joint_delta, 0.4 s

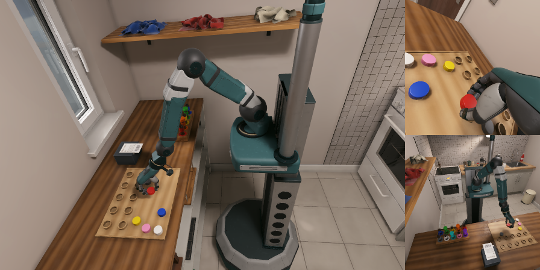R joints -26 38 122 -17 0, 513 234 69, 0 0 -100, 90 43 0, 30, tips 15 23 125, 21 68 126, 4 68 125. Torso joints 727. Base. Camera 118 817 870, 16 -76 -62, -99 -13 -10

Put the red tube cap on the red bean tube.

R602421601479500485t501508498i500494499m500497499 B500500500
